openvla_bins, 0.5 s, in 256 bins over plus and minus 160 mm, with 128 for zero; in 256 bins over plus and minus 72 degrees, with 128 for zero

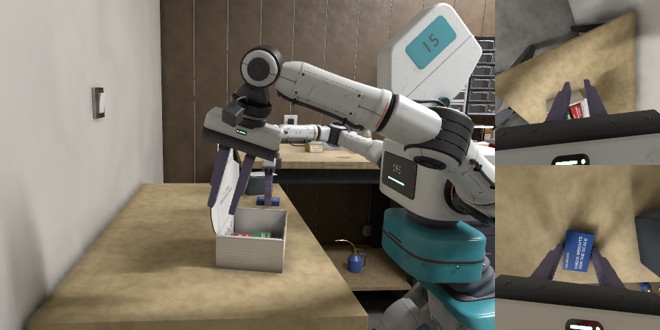R 78 131 1461, -2 98 18, 10 -18 98, 63. L -45 70 718, -26 87 41, -94 -32 8, 30. Base. Camera 404, 2 -98 -18

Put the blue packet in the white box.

128 128 128 128 128 128 114 128 128 128 128 128 128 59 128 128 128
